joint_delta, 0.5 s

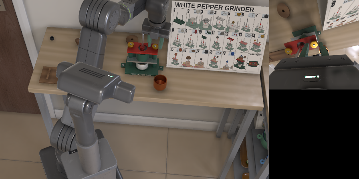R joints 50 40 72 0 68 170, 370 -467 155, -1 0 -100, -64 -77 0, 37. Torso joints 467. Base. Camera -630 86 1372, 54 -25 -80, -41 -91 1

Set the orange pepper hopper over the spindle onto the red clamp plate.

R530453548501496385535
